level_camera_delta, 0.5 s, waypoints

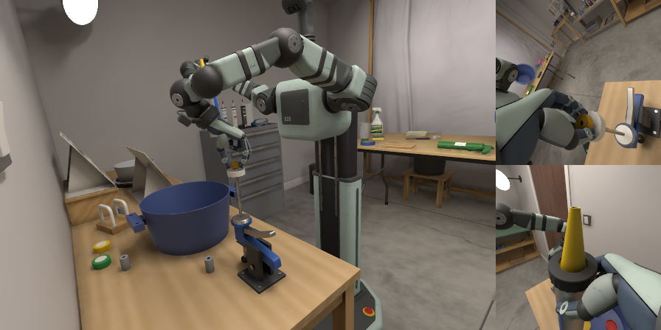R -139 -49 915, 70 64 -33, -44 1 -90, 46, tips 13 9 104, 17 67 105, 4 68 105, -11 64 102. L -45 142 597, 0 100 2, -100 0 -8, 19, tips 13 -23 104, 20 -54 105, 5 -55 105, -8 -36 47. Base. Camera 433, -2 24 97, 100 10 0

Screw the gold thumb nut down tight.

R500499500500500500485t501523496i499488498m500491498r500497499 L500501500499494500502t500501500i500499500m500499500r500501501 B500500500
